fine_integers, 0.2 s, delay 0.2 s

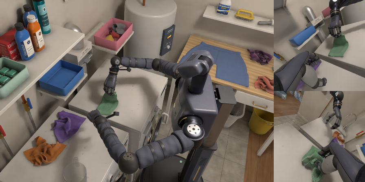R 523 -281 962, 0 3 -100, 23 97 3, 7, tips 16 38 122, 21 58 125, 4 61 124, -13 57 122, -28 59 109. L 572 -5 992, 0 -25 -97, -58 79 -20, 56, tips 15 -11 124, 21 -82 125, 4 -82 125, -13 -82 122, -28 -85 109. Base. Camera 344 933 2224, 1 -70 -71, -100 -7 6
52256,-28102,96244,-3599,-31187,-434,660,1558,3781,12232,2123,5831,12478,411,6051,12446,-1273,5725,12172,-2786,5905,10907,57225,-515,99236,9229,-28941,3717,5580,1483,-1136,12418,2143,-8223,12528,417,-8209,12524,-1289,-8219,12186,-2778,-8499,10938,0,0,0

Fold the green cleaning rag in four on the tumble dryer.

53317,-23558,94802,-3208,-31125,1356,0,1560,4250,12135,2066,5580,12402,411,5896,12454,-1273,5609,12172,-2787,5783,10906,57224,-519,99245,9227,-28940,3722,5569,1486,-1124,12417,2141,-8241,12529,420,-8214,12520,-1287,-8236,12188,-2758,-8443,10926,0,0,1
